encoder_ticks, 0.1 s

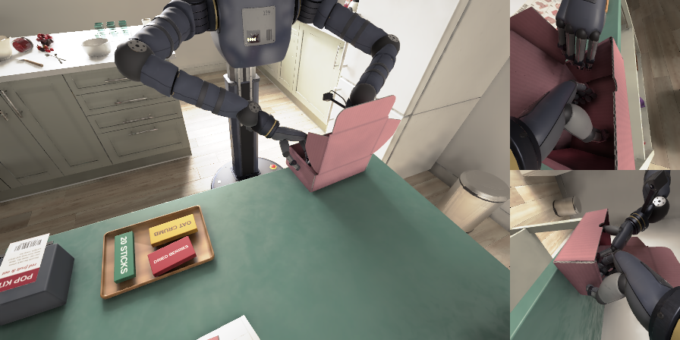R joints 84 39 -115 105 12 -15 21, 558 -37 915, 67 12 -74, -6 99 11, 20, tips 17 33 123, 21 69 126, 4 67 125, -12 65 122, -28 63 109. L joints 63 41 -82 95 72 -45 -7, 539 87 877, 1 0 -100, -51 86 -1, 72, tips 15 -3 124, 21 -90 125, 4 -90 125, -13 -92 121, -28 -91 109. Torso joints 735. Base. Camera 1012 -368 1419, -67 26 -70, 36 93 0
3003,2487,740,3241,2184,1877,2292,20,17,33,123,21,69,126,4,67,125,-12,65,122,-28,63,109,2769,2509,1111,3131,2873,1537,1974,72,15,-3,124,21,-90,125,4,-90,125,-13,-92,121,-28,-91,109,735,0,0,2048

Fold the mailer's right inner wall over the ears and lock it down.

3023,2469,718,3238,2178,1869,2316,29,17,27,123,21,73,125,4,72,125,-12,71,122,-27,71,109,2753,2512,1107,3119,2877,1557,1956,70,15,-5,124,21,-89,126,4,-90,126,-13,-92,121,-28,-93,108,733,0,0,2048
